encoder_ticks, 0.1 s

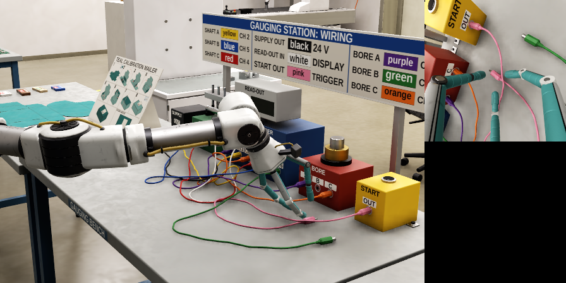R joints 110 63 -90 48 -81 63 -19, 808 -588 900, 57 2 -82, -82 -2 -57, 44, tips 0 -28 200, 25 14 200, -24 14 199. Torso joints 185. Base. Camera 98 -1719 1447, 38 88 -28, 92 -40 -1
3296,2762,1022,2594,1123,2765,1837,44,0,-28,200,25,14,200,-24,14,199,185,0,0,2048

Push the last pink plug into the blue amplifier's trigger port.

3291,2731,1024,2547,1130,2766,1811,35,0,-22,200,20,12,200,-20,12,199,185,0,0,2048
